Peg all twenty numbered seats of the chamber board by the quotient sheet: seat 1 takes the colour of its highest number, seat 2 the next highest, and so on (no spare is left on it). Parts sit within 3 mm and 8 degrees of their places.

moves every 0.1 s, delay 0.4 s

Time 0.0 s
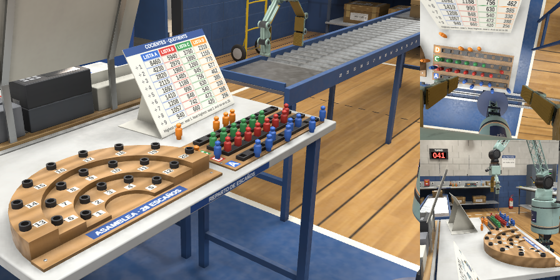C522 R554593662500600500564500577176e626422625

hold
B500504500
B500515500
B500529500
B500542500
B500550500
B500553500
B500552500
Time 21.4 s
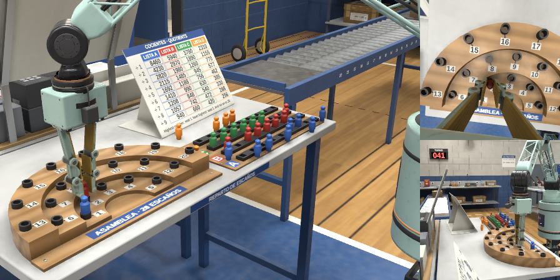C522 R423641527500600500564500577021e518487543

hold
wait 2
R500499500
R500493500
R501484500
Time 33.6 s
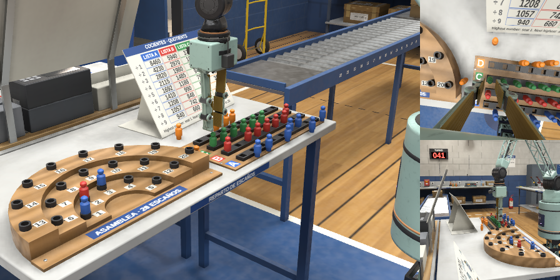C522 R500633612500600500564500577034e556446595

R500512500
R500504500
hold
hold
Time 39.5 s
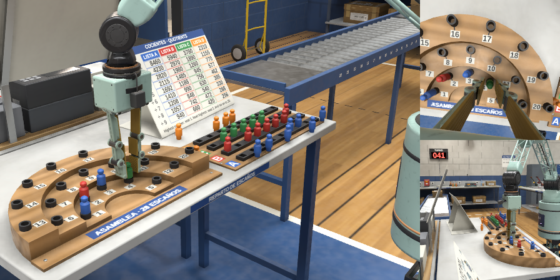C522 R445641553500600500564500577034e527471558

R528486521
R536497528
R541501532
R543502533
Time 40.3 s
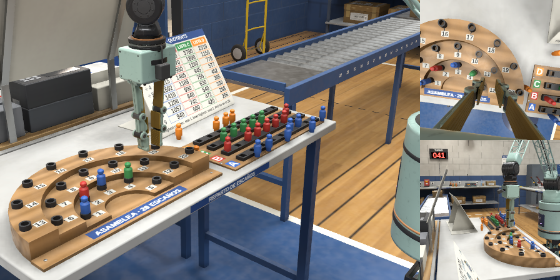C522 R461627566499600499564501577034e542455566

R542502533
R542502532
R542503532
R539504530
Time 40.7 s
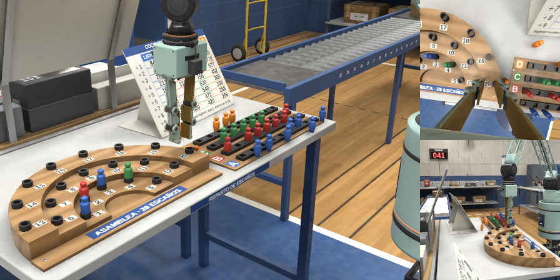C522 R480628580498600499564502577034e550448575

R534506526
R524508518
R514509511
hold
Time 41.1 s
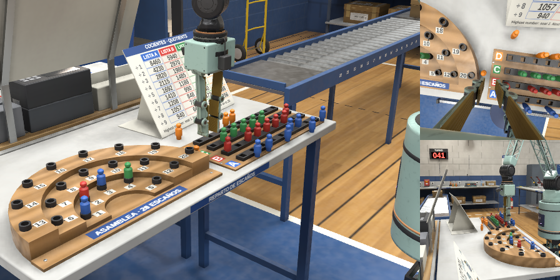C522 R499629595498600499564502577034e558442584

R501502501
hold
hold
R499512500
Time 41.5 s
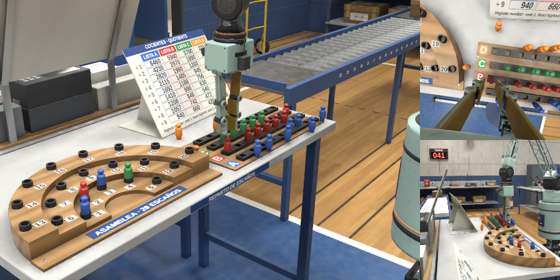C522 R510632603499600499564502577034e561441591

R499524500
R499528500
R501521500
R501511500
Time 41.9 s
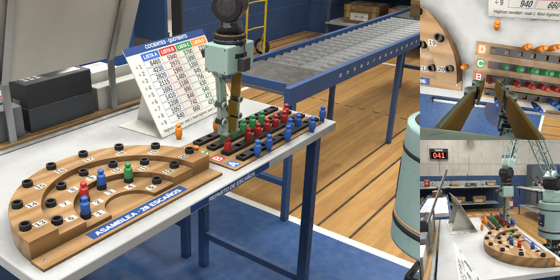C522 R510633604500600500564500577034e560442591

R500504500
hold
hold
R500500500500500500481
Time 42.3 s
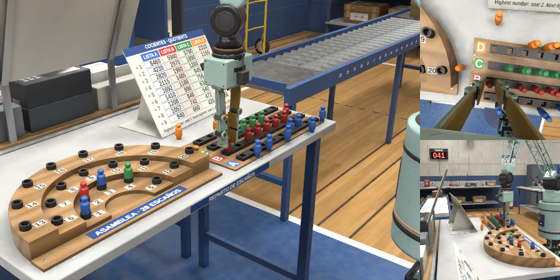C522 R510643604501600500564500577034e552449593

hold
hold
hold
hold
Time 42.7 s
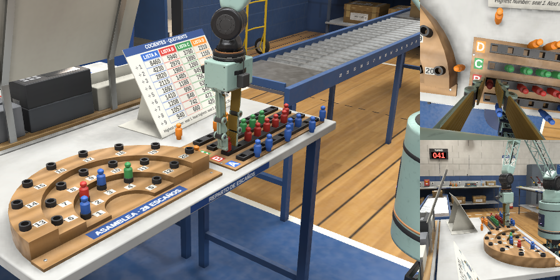C522 R510644604500600500564500577034e551449593

hold
R500499500
R500493500500500500490
R499484499
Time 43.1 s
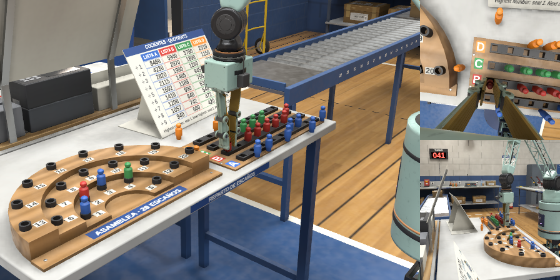C522 R510644604500600500564500577021e551449593

R497473497
R493467493
R484472482
R473482471
R466489463
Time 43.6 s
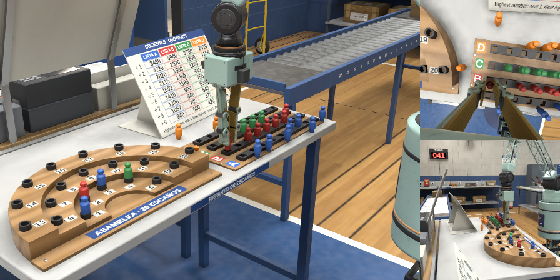C522 R510639603500600500564500577021e554447592

R464491461
R463494460
R463498459
R463502459
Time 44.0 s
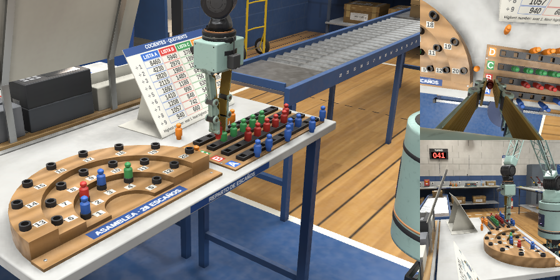C522 R501628594501600501564499577021e560441584

R463504459
R463507460
R463510461
R467515465
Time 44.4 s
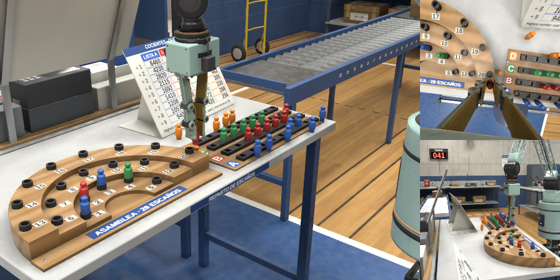C522 R485626576502600502564498577021e554444573

R473518471
R484518482
R494516492
R498510499
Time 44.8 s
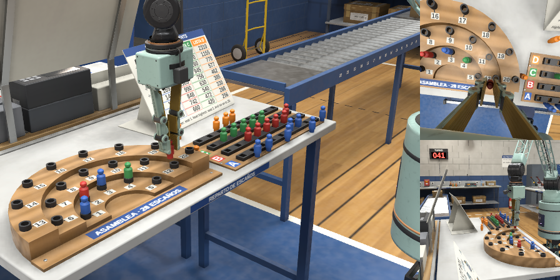C522 R470629559502600501564498577021e545452562

hold
hold
hold
R500501500
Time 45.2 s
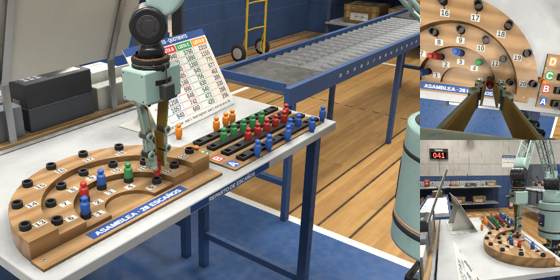C522 R464636552501600501564499577021e537459557

R500502499
R500504499
R500505500
R500504500
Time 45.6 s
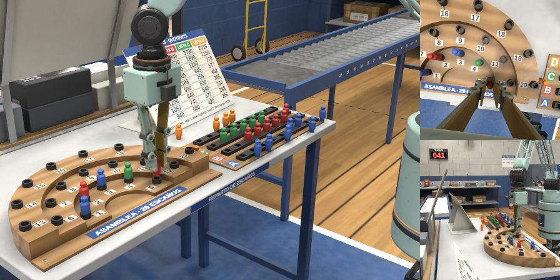C522 R464636552500600500564500577021e537460557

R500504500
R500504500
R500504500
R500504500
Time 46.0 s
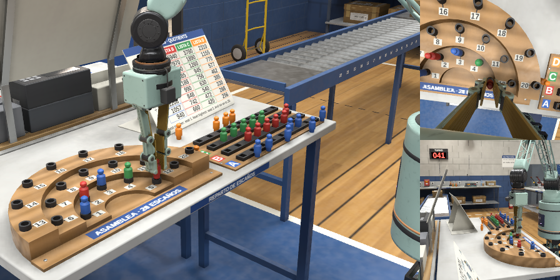C522 R464638552500600500564500577021e536460557

R500504500
R500504500
hold
hold
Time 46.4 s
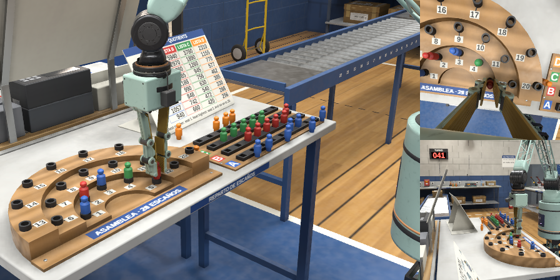C522 R464640552500600500564500577021e535461557

R500501500500500500513
hold
hold
hold
R500498500
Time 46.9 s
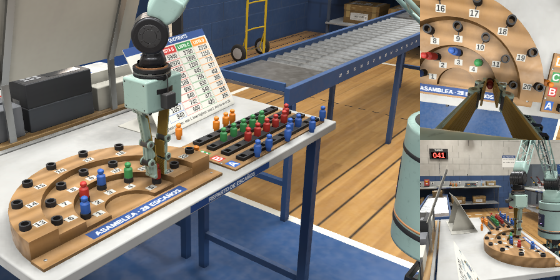C522 R464641552500600500564500577021e535462557

R500492500
R501484501
R503473502
R506467504
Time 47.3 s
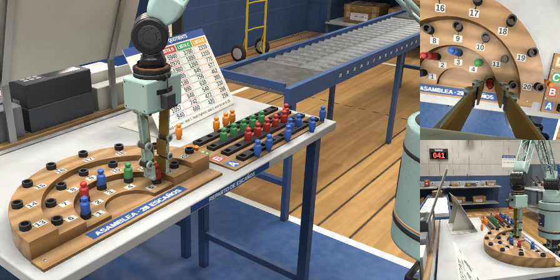C522 R464641552500600500564500577034e534462557

R517474511
R529487520
R538496527
R544500529
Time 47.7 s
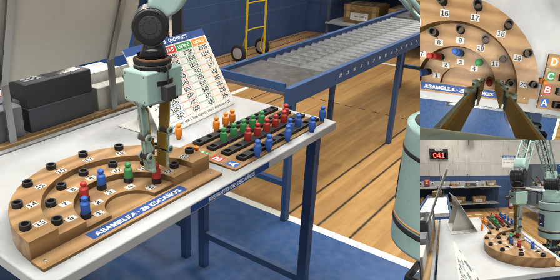C522 R464634552500600500564500577034e539458558

R545502530
R544503530
R545503530
R545502531
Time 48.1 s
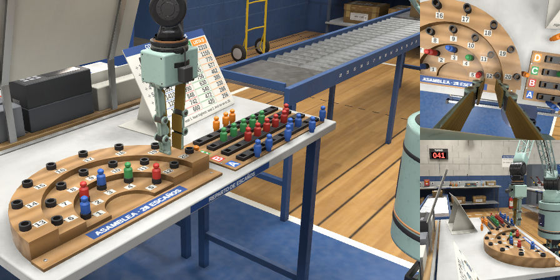C522 R475627560499600500564501577034e548449563

R546502531
R545502530
R545503530
R544503530
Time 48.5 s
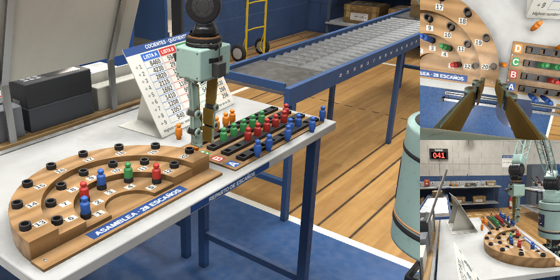C522 R495628574498600499564502577034e557442571

R541504527
R536506523
R525508517
R514509510
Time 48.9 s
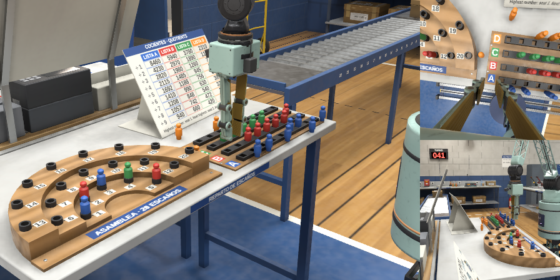C522 R515629587498600499564502577034e565437580

R506506504
R501502501
hold
hold
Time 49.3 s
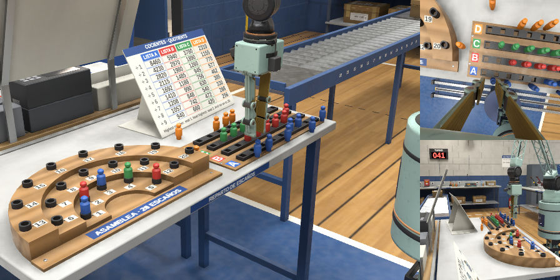C522 R530631598498600499564502577034e569435588

R499512500
R499524499
R499528500
R501521500
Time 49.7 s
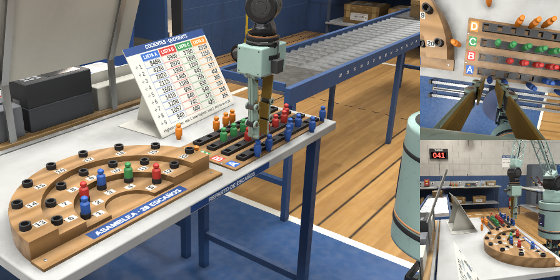C522 R532633599500600500564500577034e568436589

R500512500
hold
hold
hold
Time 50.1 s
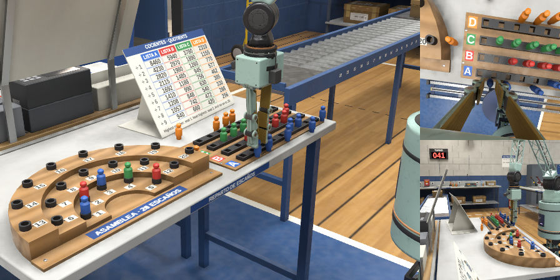C522 R531641599501600500564500577034e560442591

hold
hold
hold
R500499500
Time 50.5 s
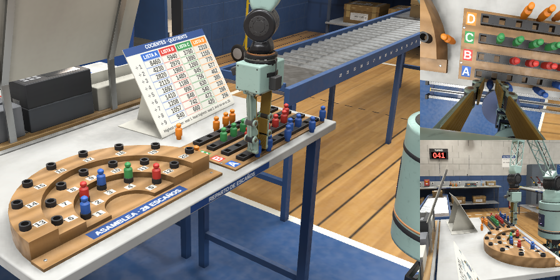C522 R531644599500600500564500577034e557444592

hold
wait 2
R500500500500500500481
hold
hold
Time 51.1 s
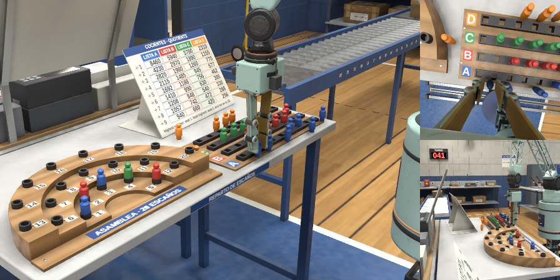C522 R531644599500600500564500577034e557444592

hold
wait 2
R500496500
R500489500
R499479499500500500490
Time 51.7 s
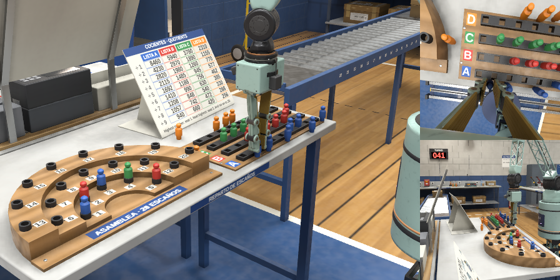C522 R531644599500600500564500577021e557444592

R496470496
R487470489
R475480478
R464491469
R460496465
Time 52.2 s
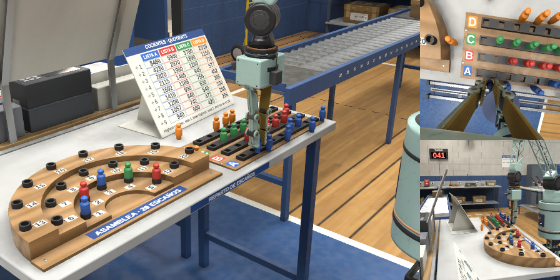C522 R531639598500600500564500577021e562440590

R459497464
R459498464
R458498463
R458498463
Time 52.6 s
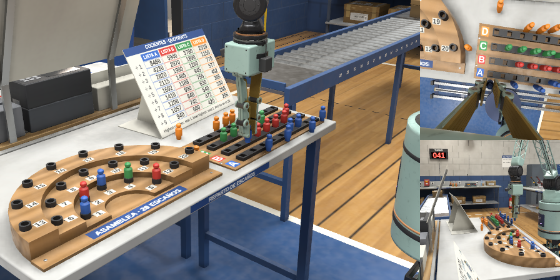C522 R521629590501600501564499577021e567436581

R458498463
R458498464
R458498464
R458498464
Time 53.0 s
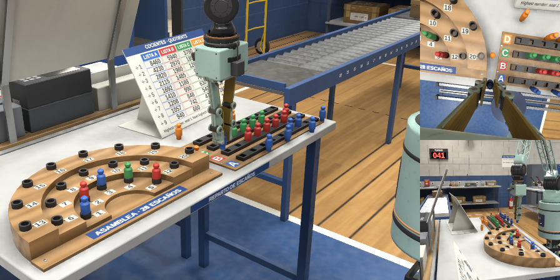C522 R503628574502600502564498577021e560440570

R459498464
R458499464
R458498463
R458498463
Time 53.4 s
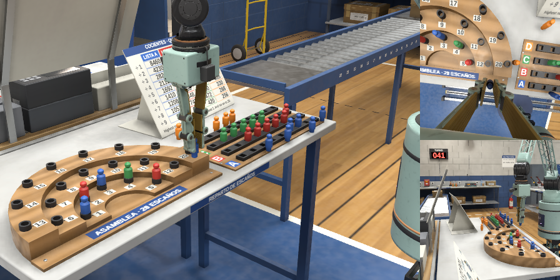C522 R485626558502600501564498577021e552446560

R459498464
R458498465
R458498465
R458499464
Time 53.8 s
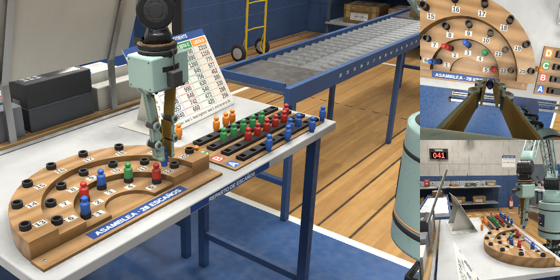C522 R467625542502600501564498577021e544453551

R458499464
R458499464
R458501464
R458503464
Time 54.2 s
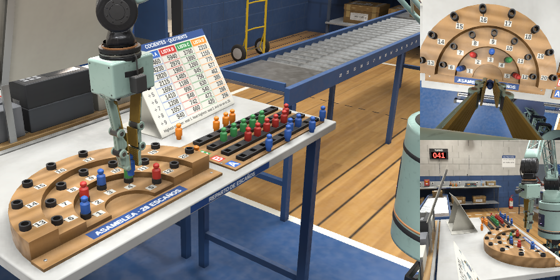C522 R449623526502600501564498577021e536463542

R461509467
R466517472
R476523480
R487521489
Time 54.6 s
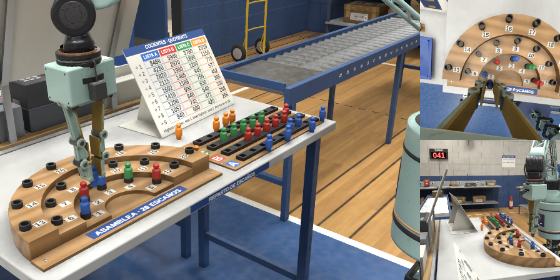C522 R431622510502600501564498577021e527477533

R495514497
R499506501
hold
hold
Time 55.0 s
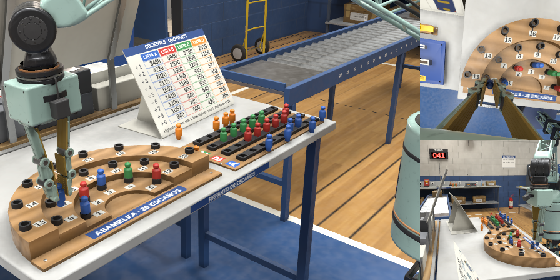C522 R416628497502600501564497577021e517494526

hold
R500502500
R499503499
R499504499
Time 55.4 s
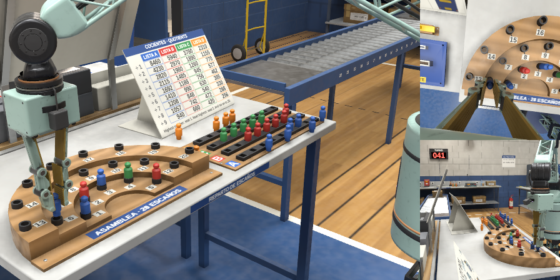C522 R415632496500600500564500577021e517495526

R500505500
R500505501
R500504500
R500504500
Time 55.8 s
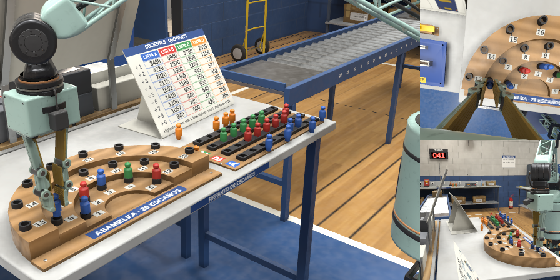C522 R415633496500600500564500577021e517495526

R500505500
R500505500
R501504500
R501503500
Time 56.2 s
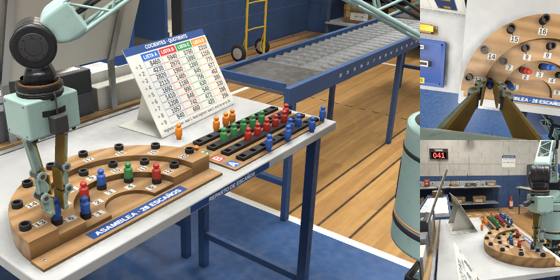C522 R415635496500600500564500577021e516496526

hold
hold
R500501500500500500513
hold
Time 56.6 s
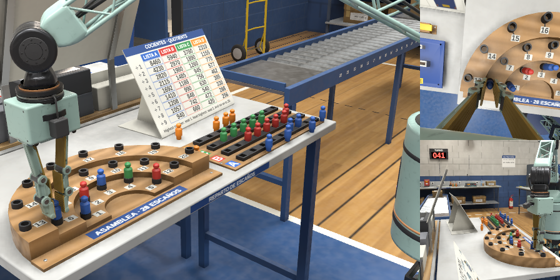C522 R415636496500600500564500577021e516497525

hold
hold
hold
hold
R500496500
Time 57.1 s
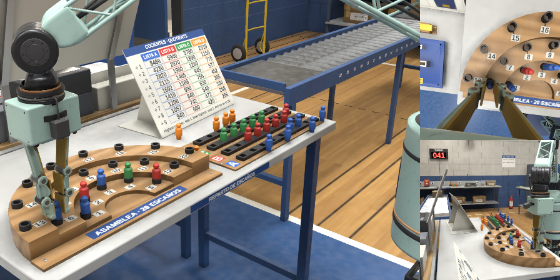C522 R415637496500600500564500577025e516497525

R500489500
R500479501
R501469503
R505468512
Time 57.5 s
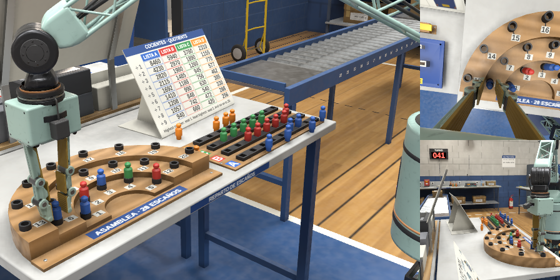C522 R415637496500600500564500577034e516497525

R511479524
R516492536
R519499544
R520501548
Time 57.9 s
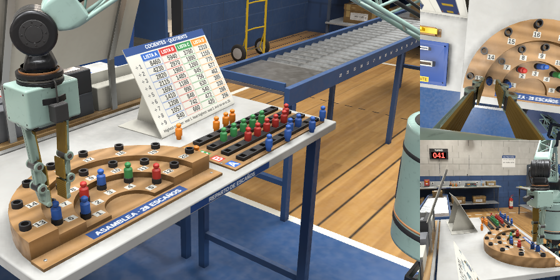C522 R415626497499600500564501577034e518492526

R520503549
R521503549
R521502549
R521503548
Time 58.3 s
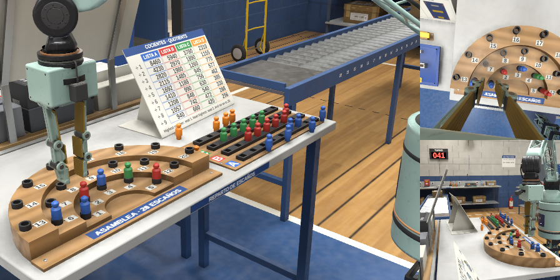C522 R423623514499600500564501577034e523481535

R520503548
R520503549
R520502549
R521503548
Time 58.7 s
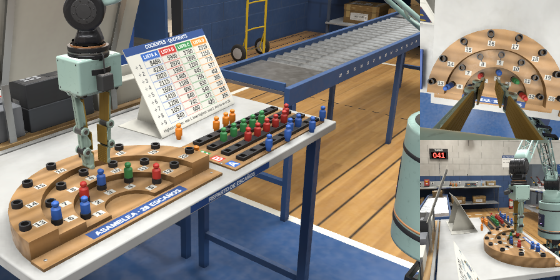C522 R432624536499600499564502577034e527472548

R521503548
R520502549
R520503548
R521504548
